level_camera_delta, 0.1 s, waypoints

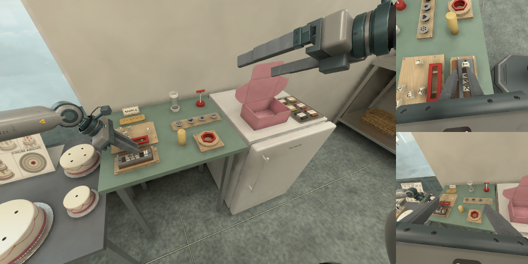R 154 142 393, -59 50 63, 81 35 47, 128. L -263 495 445, 50 84 23, 41 0 -91, 26. Base. Camera 574, 0 67 74, 100 0 0

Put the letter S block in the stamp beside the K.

R500500500 L484495533500477500500 B499500500
